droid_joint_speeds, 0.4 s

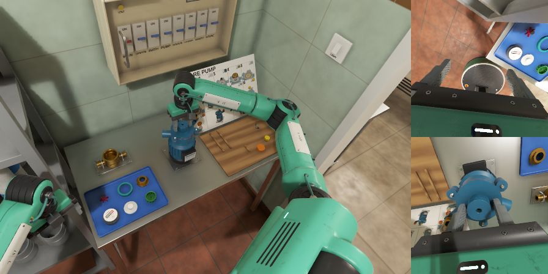R joints 76 57 -66 95 -97 102 57, 609 -377 207, 1 0 -100, 35 94 0, 54. L joints 87 36 -81 97 -92 97 -119, 608 156 205, 0 0 -100, 0 -100 0, 110. Torso joints 628. Base. Camera 155 158 996, 34 -54 -77, -78 -62 9

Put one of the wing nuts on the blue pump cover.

[0.02, 0.00, 0.01, 0.00, 0.01, 0.03, 0.00, 0.51, 0.00, 0.00, 0.00, 0.00, 0.00, 0.00, 0.00, 0.00, 0.000, 0.000, 0.000, 0.000]
